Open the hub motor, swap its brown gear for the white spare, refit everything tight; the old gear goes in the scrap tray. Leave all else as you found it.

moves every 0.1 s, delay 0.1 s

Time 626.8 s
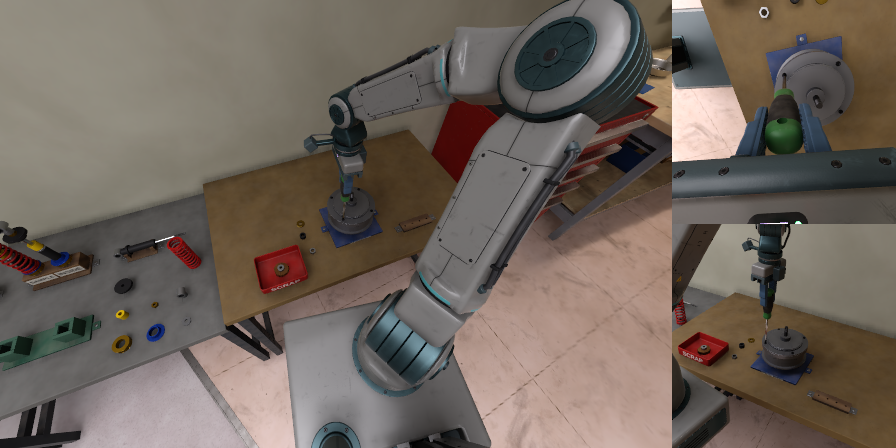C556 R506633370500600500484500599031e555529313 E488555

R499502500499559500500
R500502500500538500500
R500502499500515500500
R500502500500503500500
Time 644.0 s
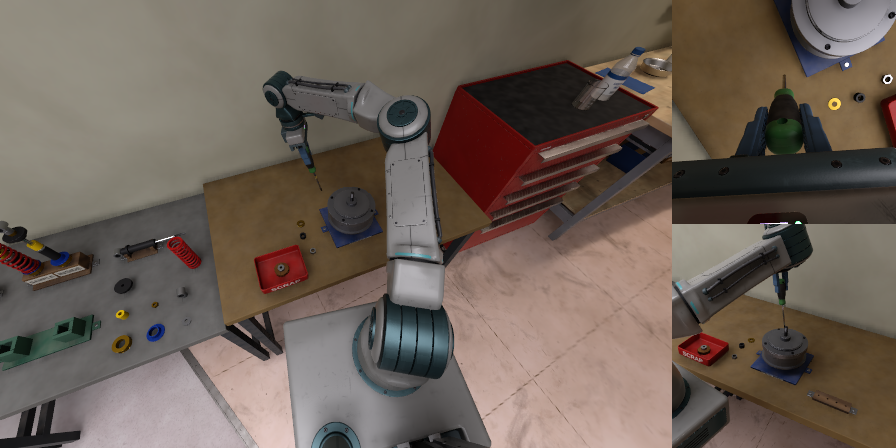C556 R476647413524597502510499401031e533580360 E488555

R499527503501482499500e502512504
R499521500501492500500
R492514497
R484511493500499500500
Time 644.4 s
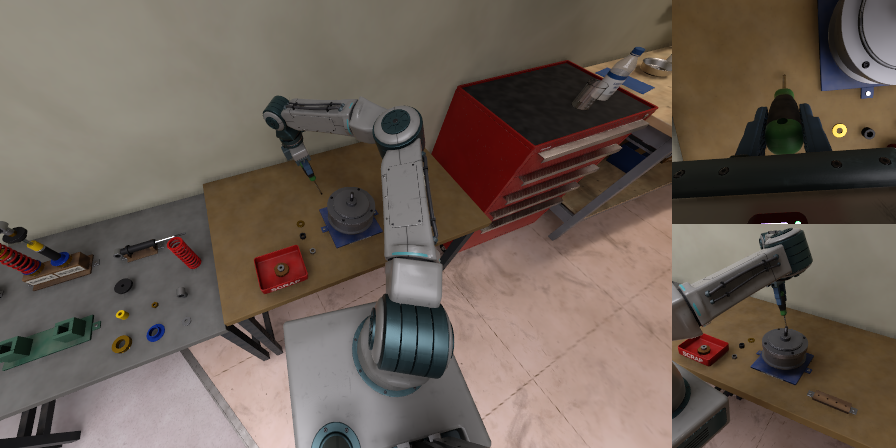C556 R475659415525596510539500408032e533586362 E488555

R475517490500500500500
R472520489500501500500
R472521488500500499500e476516503
R473522488500500499500
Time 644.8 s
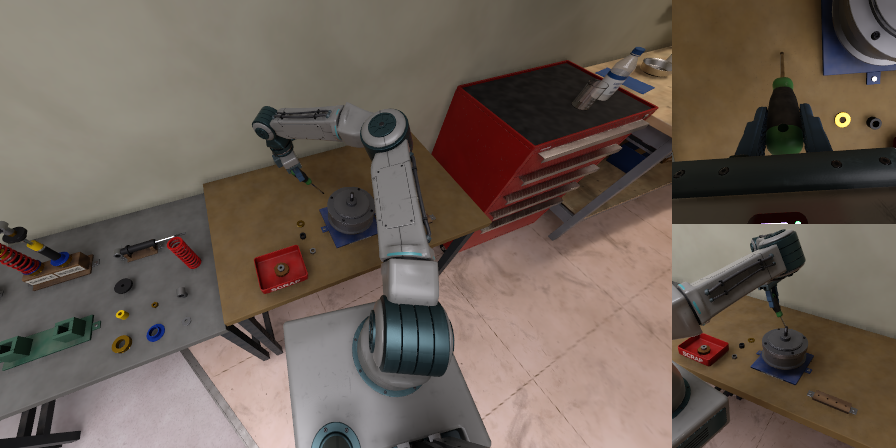C556 R466664411527596511539500408032e525588363 E488555

R475525489501500499500
R477527490501500499500
R479529491501500499500
R482531492500500499500e479522500
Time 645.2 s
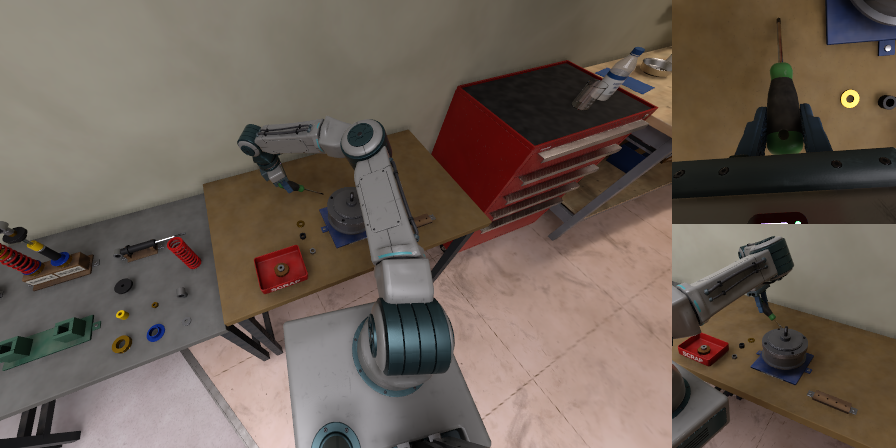C556 R455674407529595512539500408032e515595363 E488555

R485532493500500499500e484523499
R488532494e485522499
R491530496501500499500e488520498
R494525497e490515498
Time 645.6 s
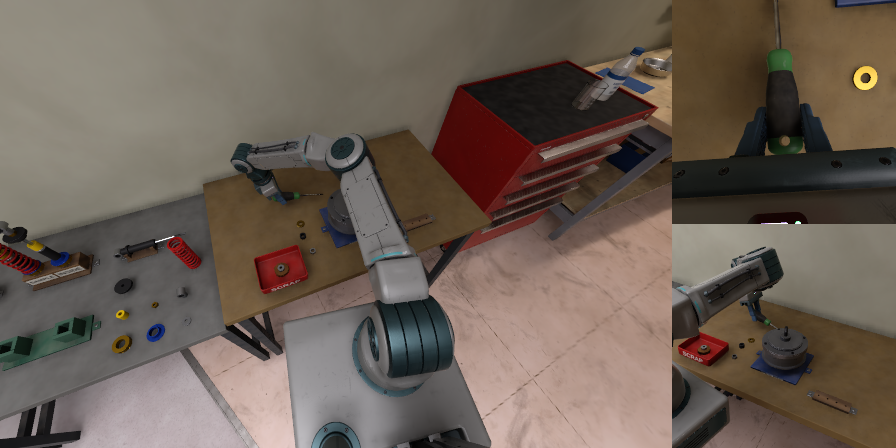C556 R449687404531594513539500408032e507604363 E488555

R497518498e495511499
R499511499
R500506500
hold
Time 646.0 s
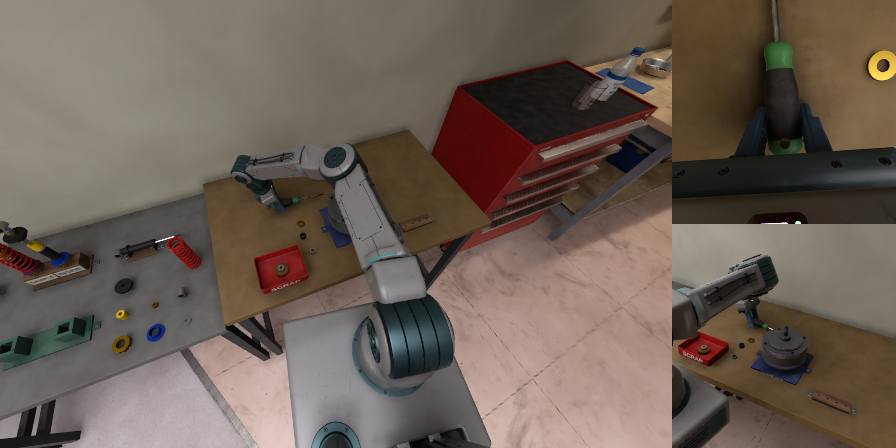C556 R447695403532594514539500408032e504609362 E488555

hold
R500503500499500500510
R500503500500500500509
hold
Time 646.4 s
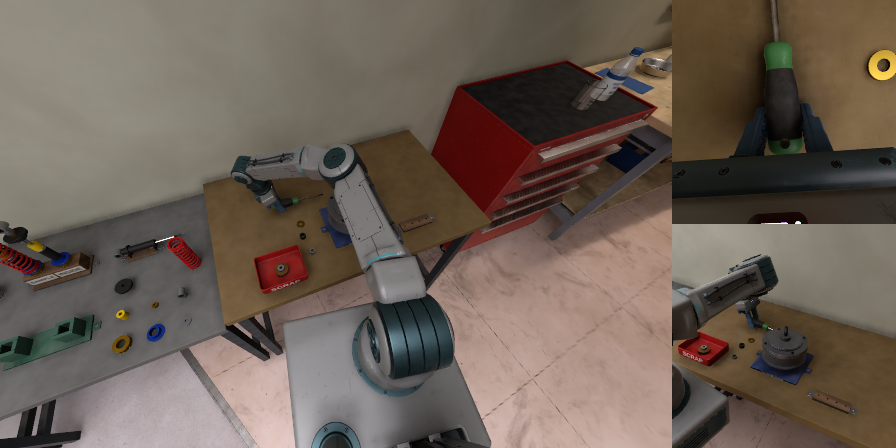C556 R447695403532594513539500408040e503609363 E488555

hold
R500498502
R500490502
R500481501
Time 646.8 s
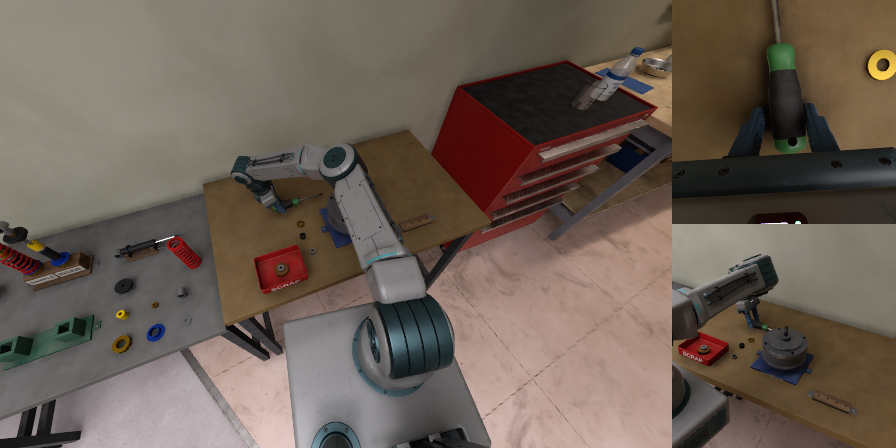C556 R447695403532594514539500408040e504609362 E488555

R501474499499499500500
R505475493499496501500
R512480484499492503500e529481505
R520487472497488506500
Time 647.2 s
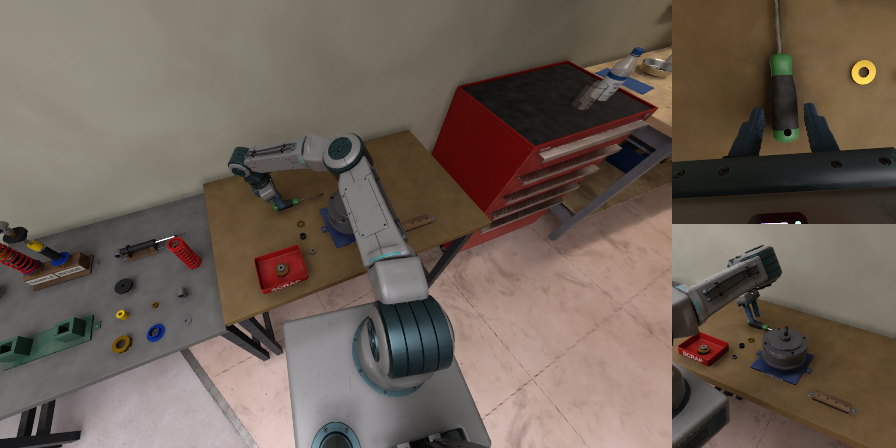C556 R449685401530594514543500410040e507602362 E488555

R526493462494484510500
R529499455491482513500e565489502
R530504452489482514500e567500499
R528510454489483513500e561507496
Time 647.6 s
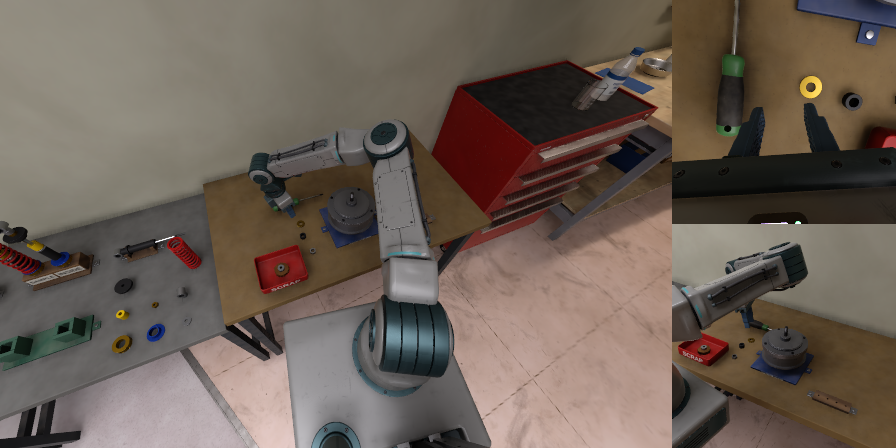C556 R459683385514598511562500422040e529595364 E488555

R525515459490484510500e548511495
R520519469493486506500e532514496
R513522481496490503500e517515498
R506522490498494501500
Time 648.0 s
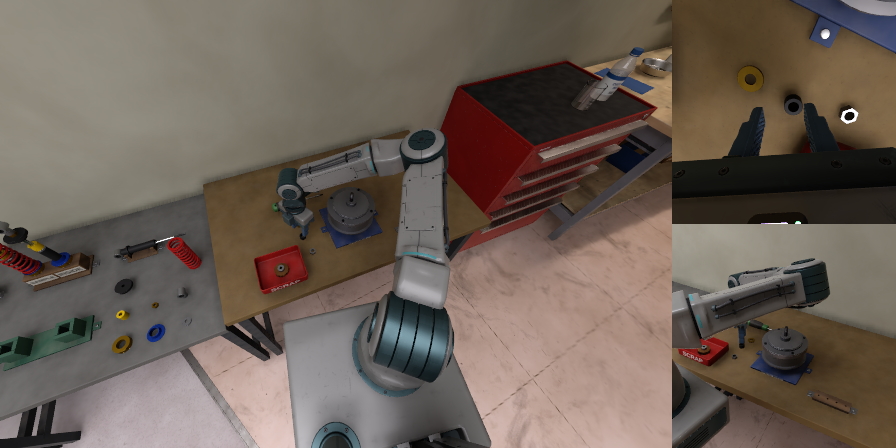C556 R469690371500600501578500437040e549599363 E488555

R502517496
R500510499
R500505500500500500500
hold
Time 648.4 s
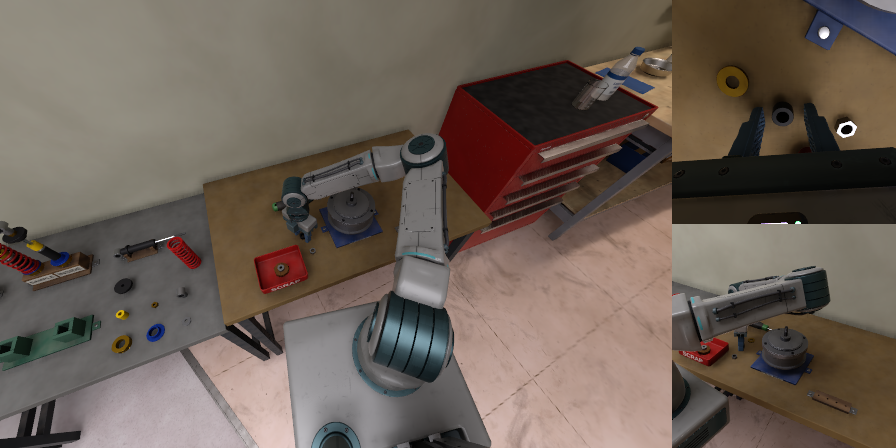C556 R470696369500600500580500440040e550602363 E488555

hold
hold
R500499500500500500460
hold
hold
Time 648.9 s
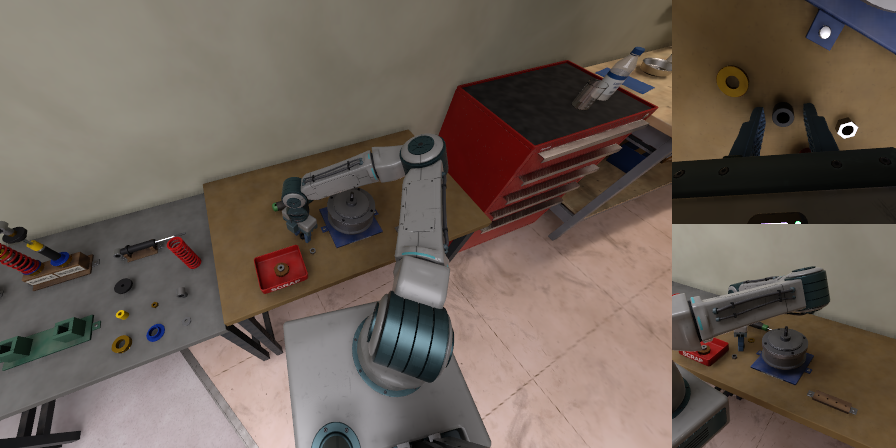C556 R470696369500600500580500440026e550603363 E488555

hold
R500496501
R501487501
R504474502e509484496
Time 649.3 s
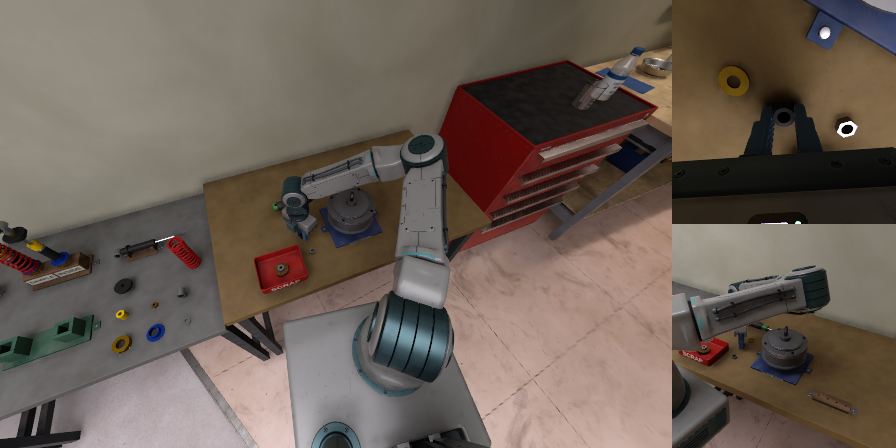C556 R470695369500600500580500440020e550602363 E488555

R509462503e515477493
R516455506e521474490
R523453509e527471486
R530455511e530473483
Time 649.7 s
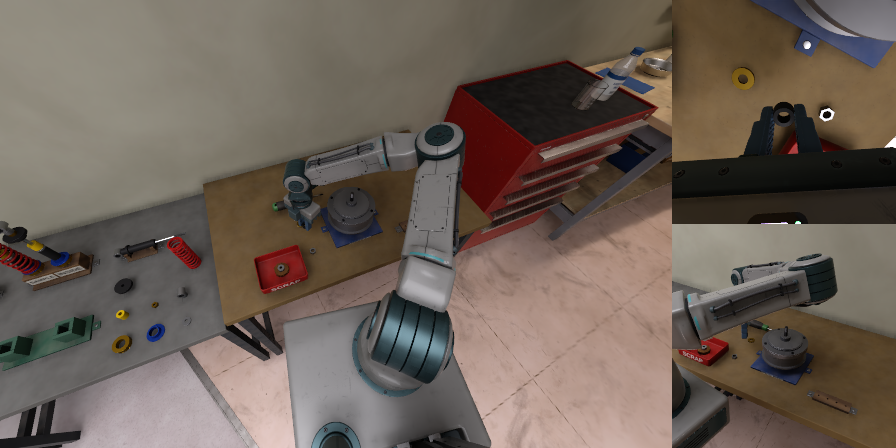C556 R475679371500600500580500440020e556594360 E488555

R535458513e533476480
R538462515500500500500e533480479
R541466516e534482477
R542471516e532486477
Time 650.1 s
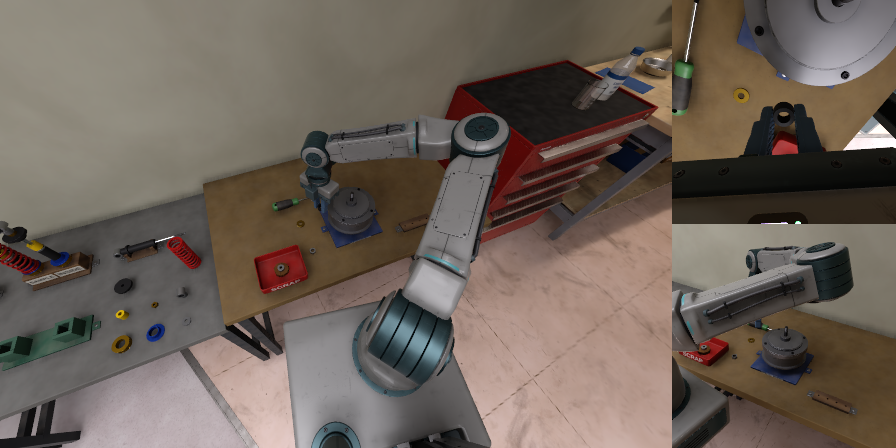C556 R489662376500600500580500440020e569583352 E488555

R541476515e529490478
R538483514500500500500e524494481
R532490512e520497484
R524498509e514501490
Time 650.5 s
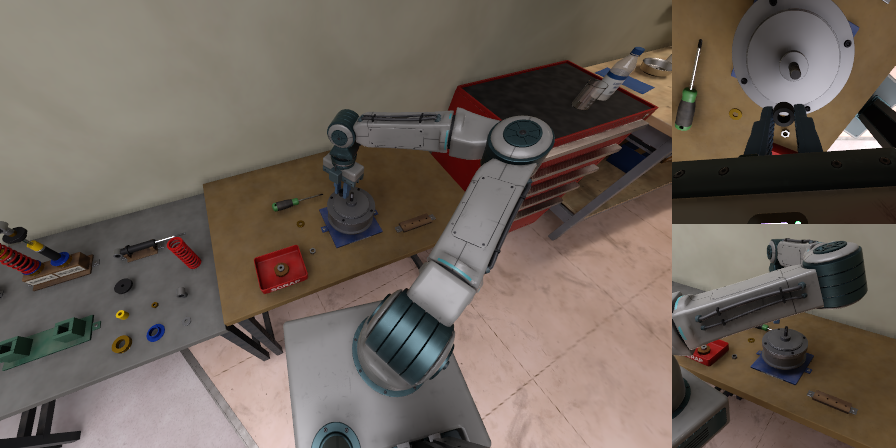C556 R506653383500600500580500440020e581579343 E488555

R514504505
R506506503
hold
hold
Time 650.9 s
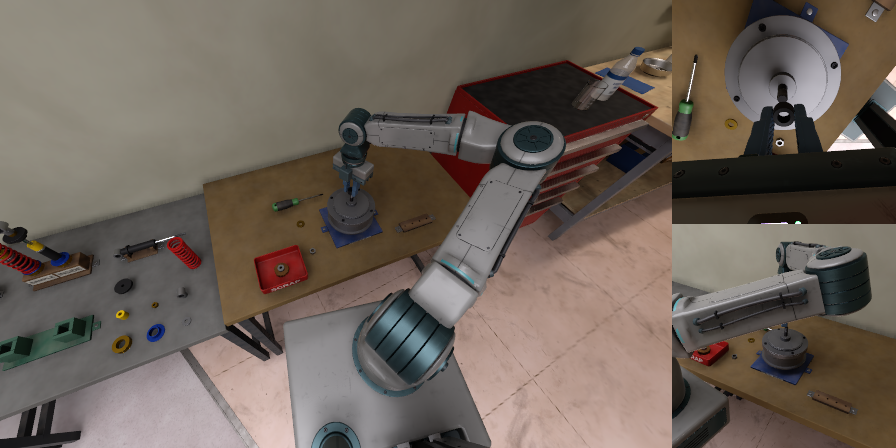C556 R511654385500600500580500440020e586580340 E488555

hold
R502505503500492500500
R505511506500486500500
R504515505500489500500
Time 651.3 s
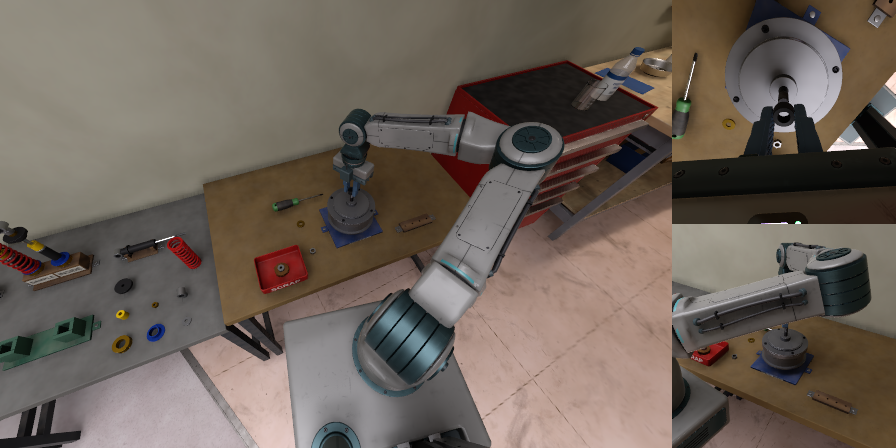C556 R512656386500600500584500446020e586580341 E488555

R501515502501497500500
R499512500501507500500e499507503
R500508500500515500500e500503501
R500506500499518500500e499501501
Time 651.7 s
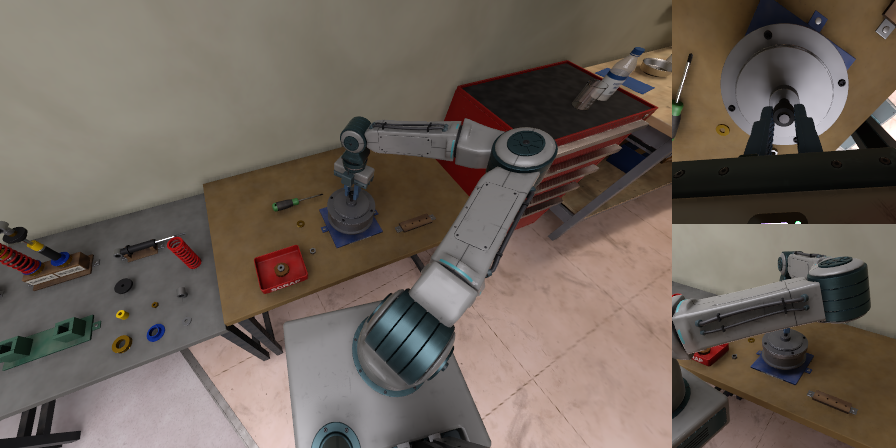C556 R512661386500600500584500445020e586584342 E488555

R500505500500518500500e498499501
R500505500500512500500
hold
R500505500
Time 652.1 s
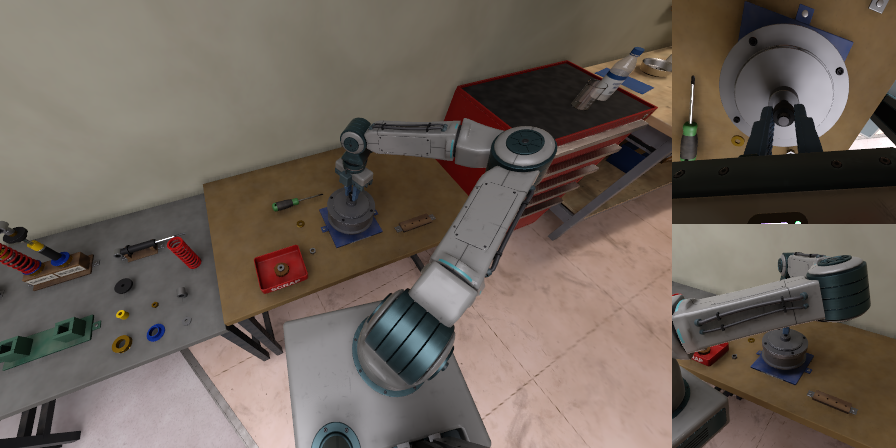C556 R512662387500600500571500430020e585583342 E488555

hold
R500505500500499500500
R500504500500492500500
R500502499500485500500
R500500499500481500500
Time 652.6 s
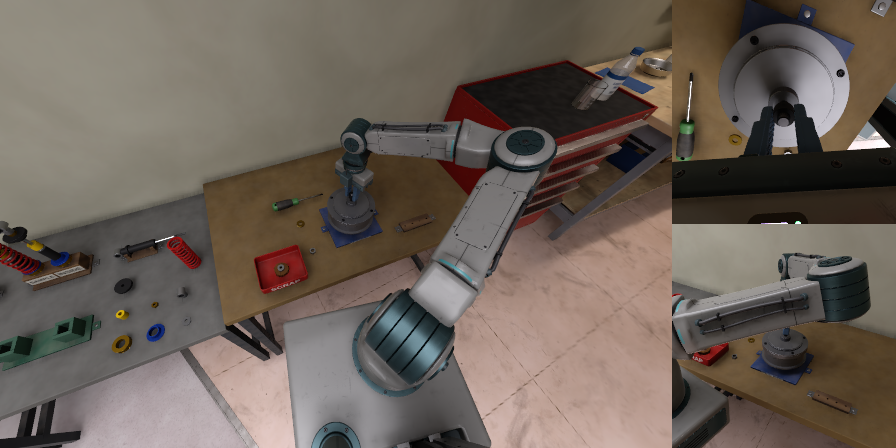C556 R512662386500600500576500435020e586584342 E488555

R501498499500483500500e501505501
R501499500500496500500
R500500501500510500500
R499500501500518500500
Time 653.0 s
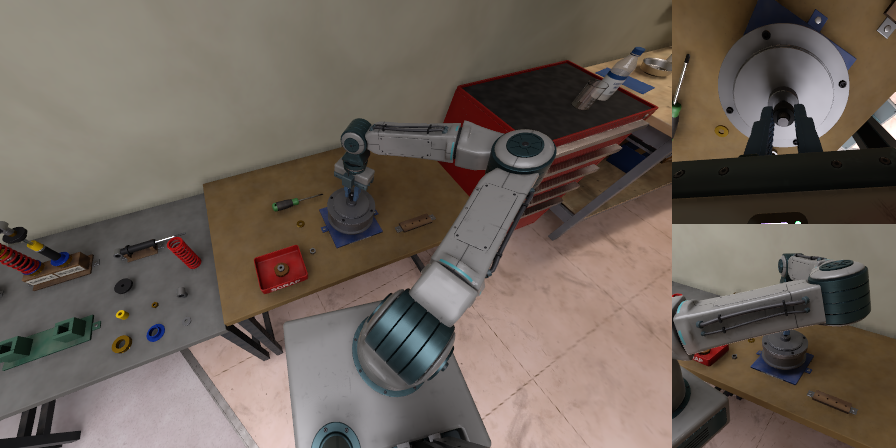C556 R512662386500600500584500445020e586585342 E488555

R499500501500520499500
R499500500500520500500e498497500
R499499500500517500500
R500500500500503500500
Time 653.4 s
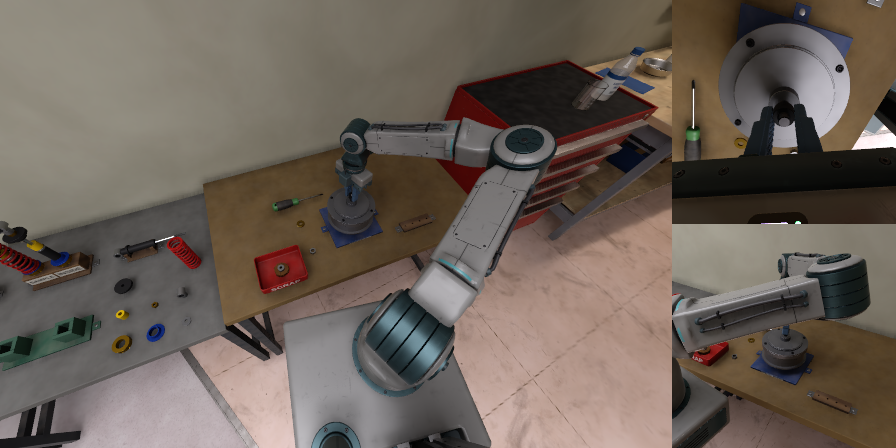C556 R512662386500600500566500424020e585583342 E488555

R501501500500491500500
R500501500500490500500
hold
R500500500500499500500
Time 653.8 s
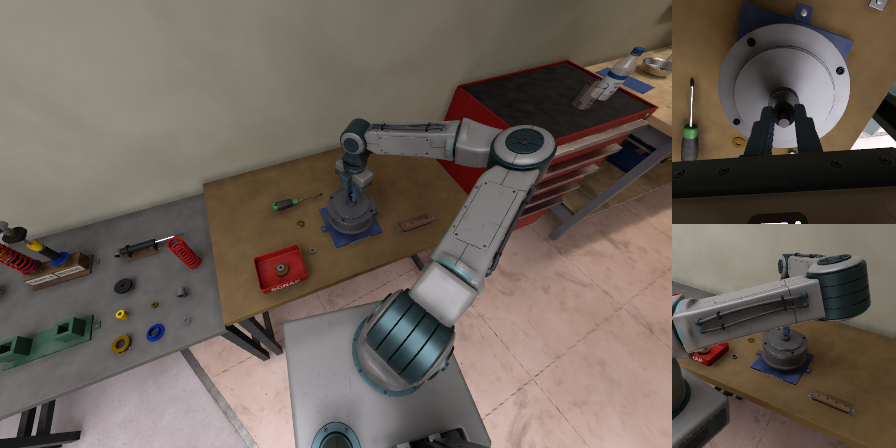C556 R512662387500600500570500429020e585583342 E488555

hold
hold
hold
R500501500
hold
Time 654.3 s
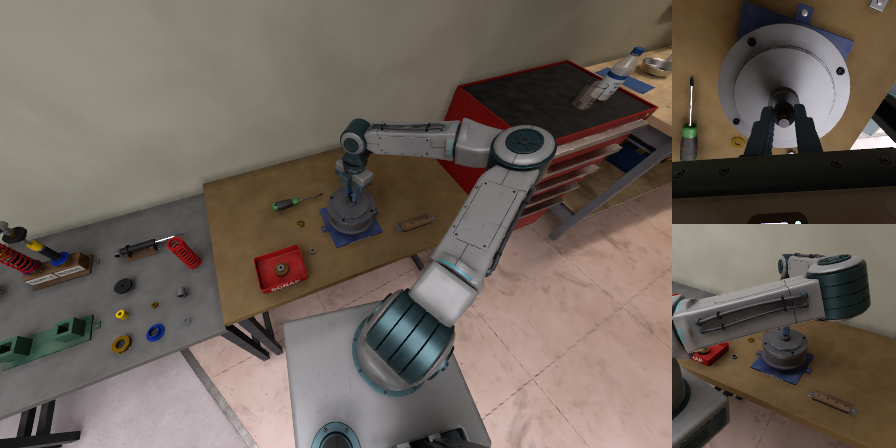C556 R512662387500600500571500429020e585583342 E488555

R500501500
hold
hold
R500504500
R500508500e501507502
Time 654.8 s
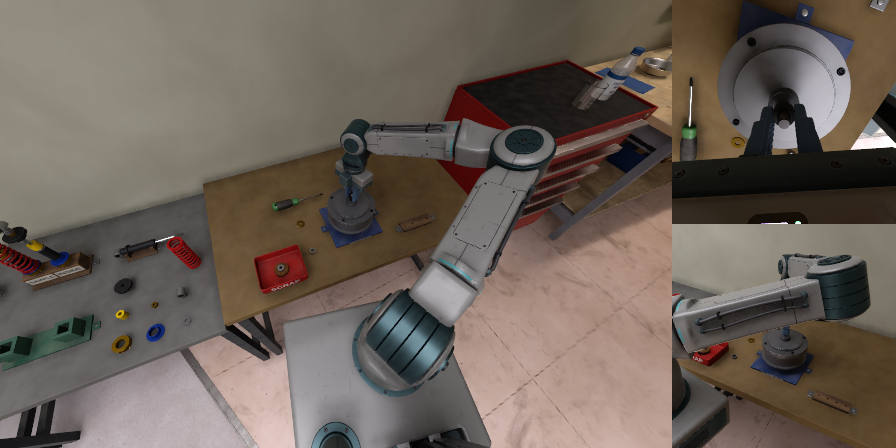C556 R512663387500600500571500429020e585583342 E488555

R500509500
R500507500
hold
hold
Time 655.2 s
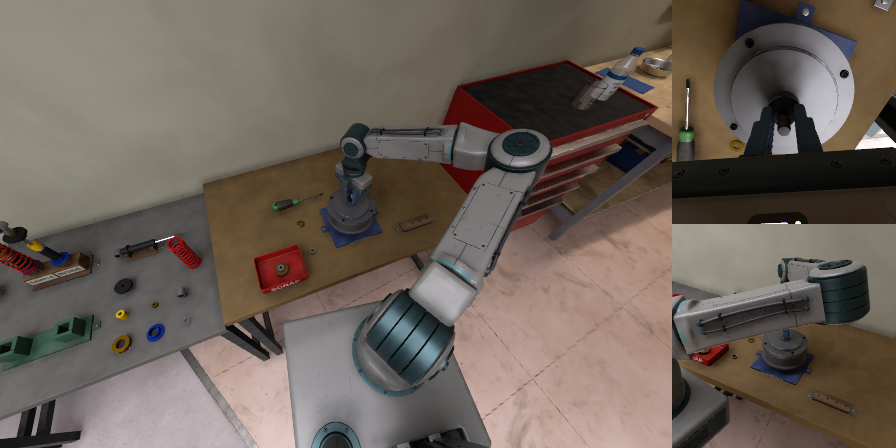C556 R512666387500600500571500429020e585585343 E488555

R500502499500499500500
R500501499500498500500
R500501499500497500500
hold
hold
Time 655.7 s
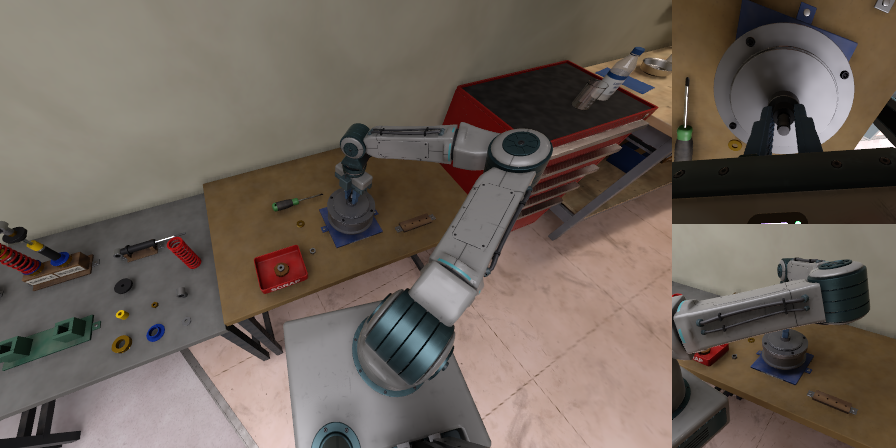C556 R512666386500600500572500431020e585585343 E488555

R500501500500501500500
R500501501500502500500
R500501500500503500500
R500501500500503500500
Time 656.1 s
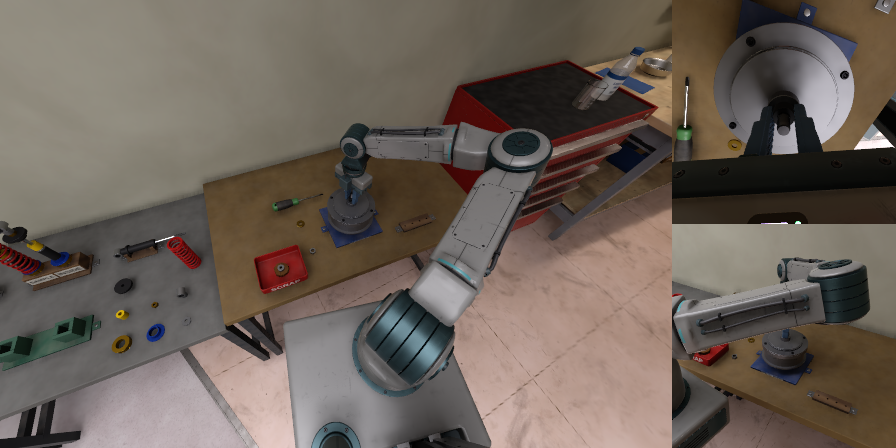C556 R512666387500600500572500431020e585585343 E488555

hold
hold
R500502500500499500500
hold
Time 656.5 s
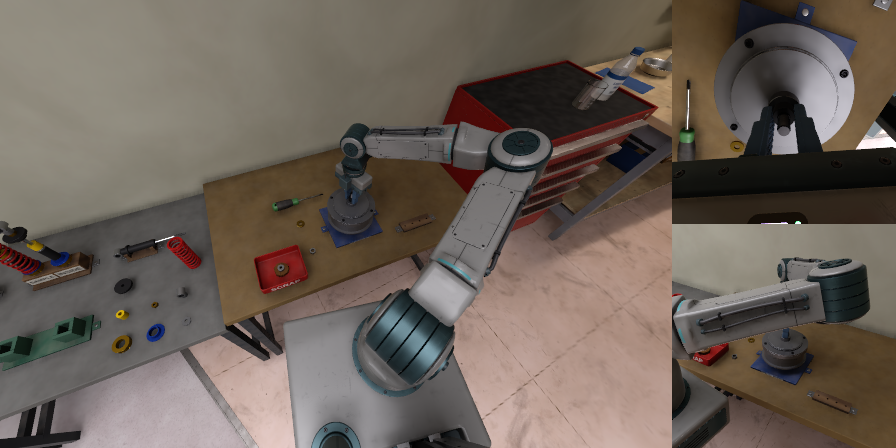C556 R512666387500600500570500429020e585585343 E488555

hold
R500502499500499500500
R499501499500498500500
R500501499499497500500
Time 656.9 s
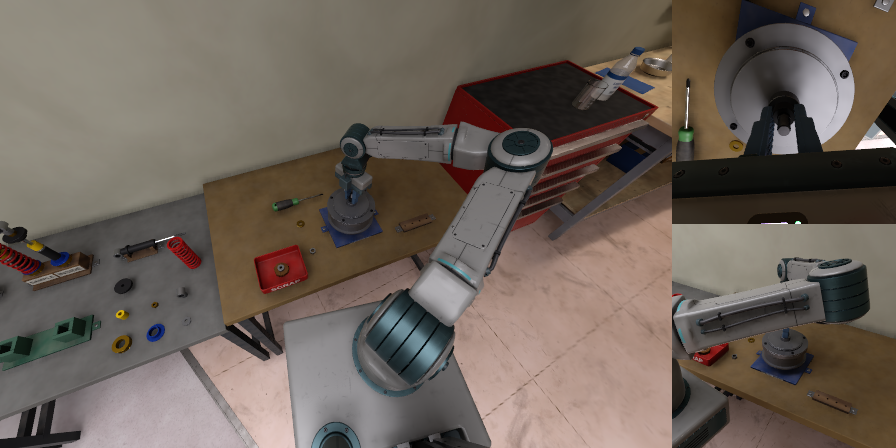C556 R512666387500600501571500430020e585585343 E488555

R501501499
R501501500500500500500
R501501501500501500500
R500501501500502500500
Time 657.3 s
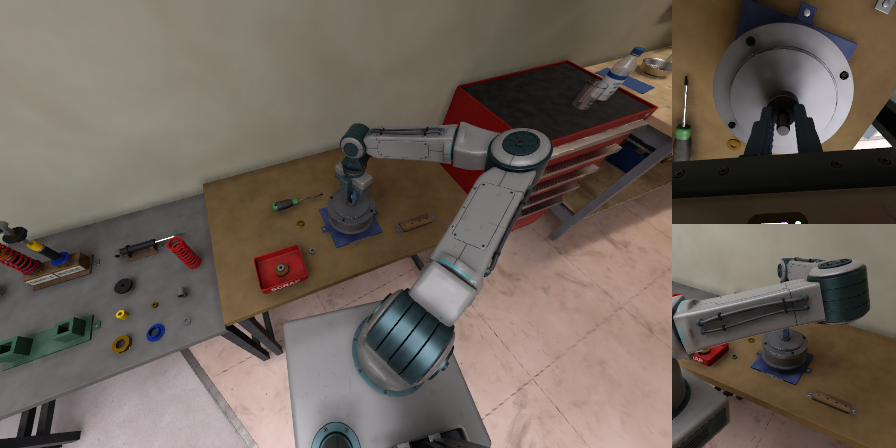C556 R512666386500600500573500431020e585585343 E488555

R499501501500503500500
R499501500
R499501499500502500500
hold
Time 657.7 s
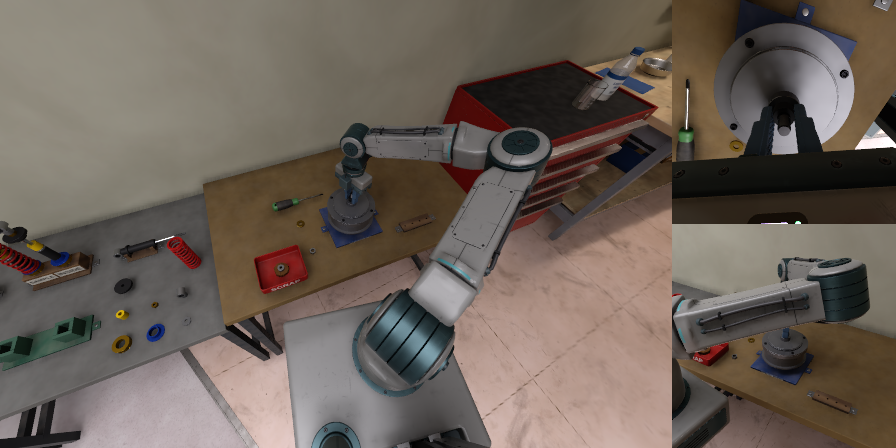C556 R512666387500600500571500429020e585585343 E488555

R500502500500499500500
hold
hold
R500502500500499500500
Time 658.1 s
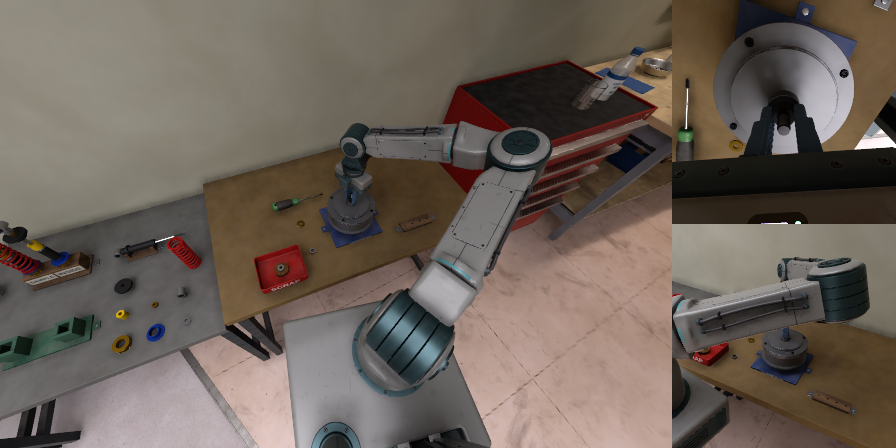C556 R512666387500600500571500429020e585585343 E488555

R499501499500498500500
R500501499500497500500
R501501499e504505499
R502501500e504505499
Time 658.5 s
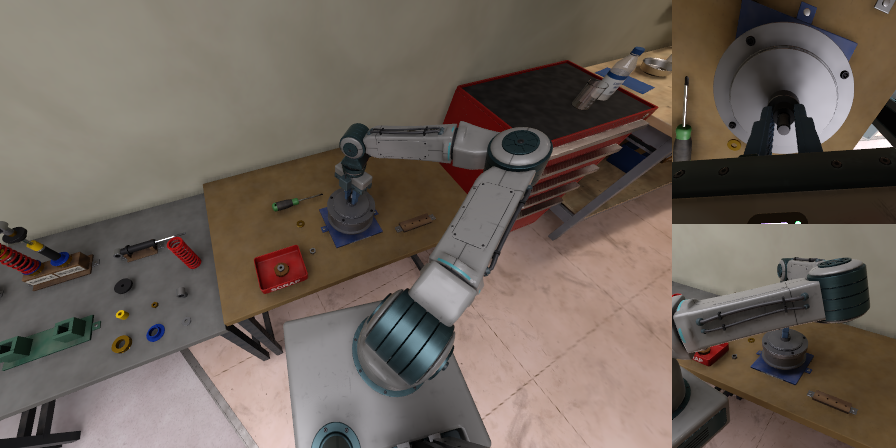C556 R512666386500600500573500431020e585584343 E488555

R501501502500501500500
R500501502500502500500
R498501501500503500500
R498501500500503500500
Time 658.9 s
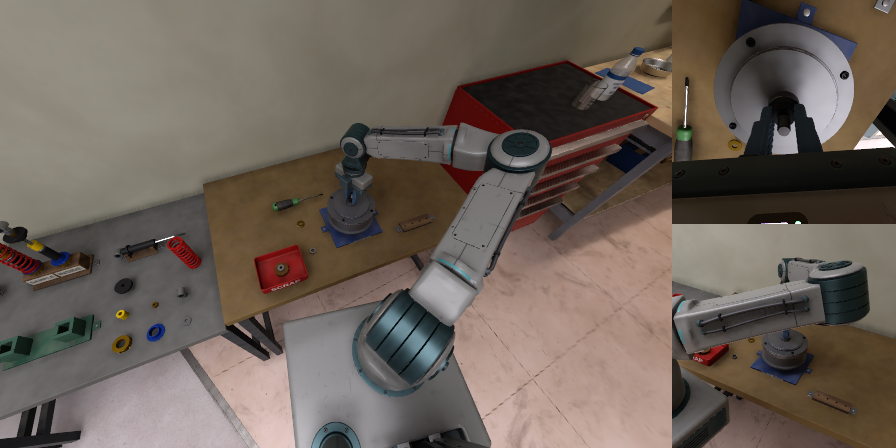C556 R512666387500600500572500430020e585586343 E488555

R499501499500502500500
R500502499
R501502500500499500500
hold
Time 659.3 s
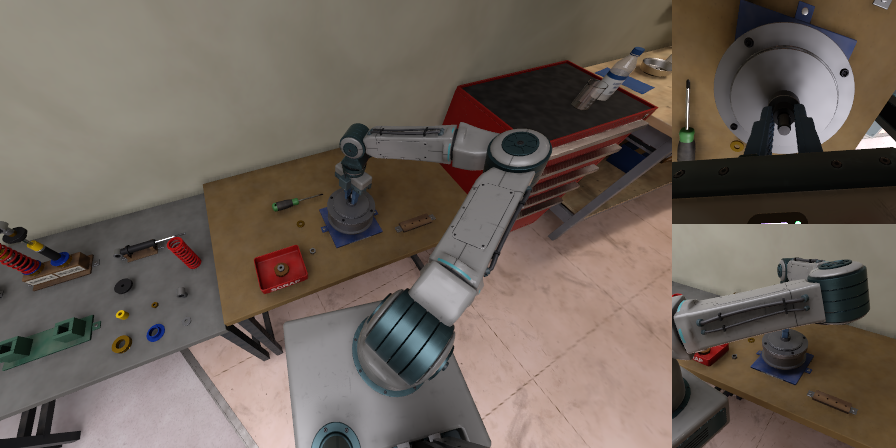C556 R512666387500600500570500429020e585585343 E488555

hold
R500502499500499500500
R499501498500498500500
R500501498500497500500
R502501499
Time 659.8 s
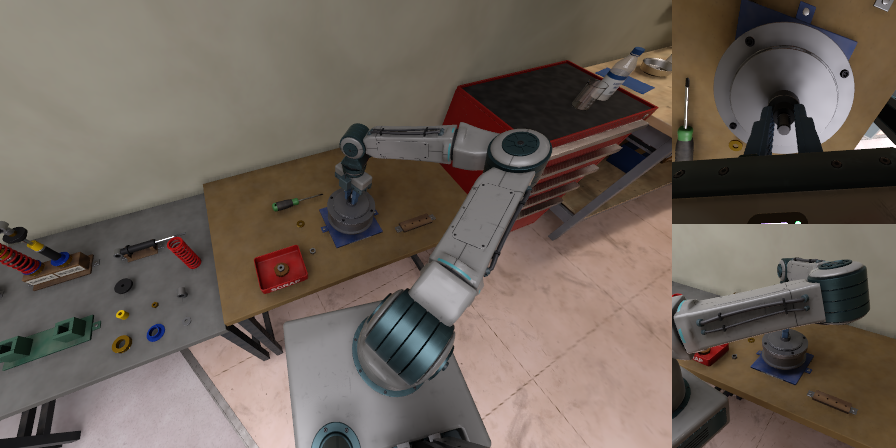C556 R512666386500600500572500430020e585585343 E488555

R502501500
R501501502500501500500
R500501502500502500500
R498501501500503500500
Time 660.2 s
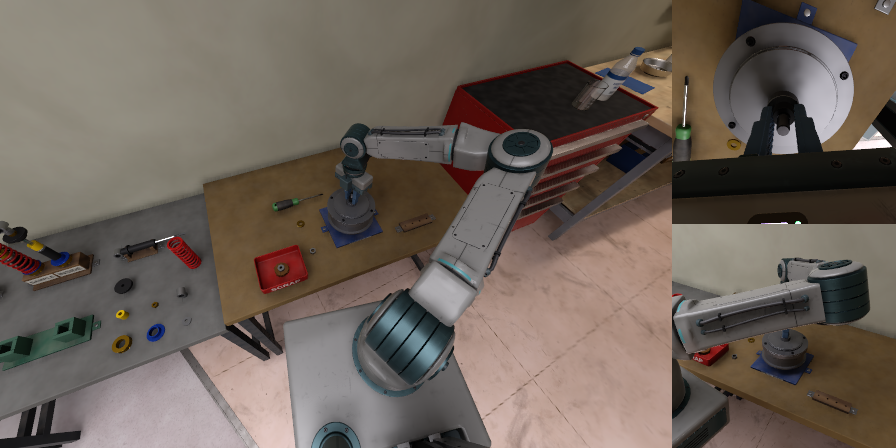C556 R512666387500600500573500431020e585585343 E488555

R498501500500503500500
R499501498500502500500
R500502499
R501502500500499500500
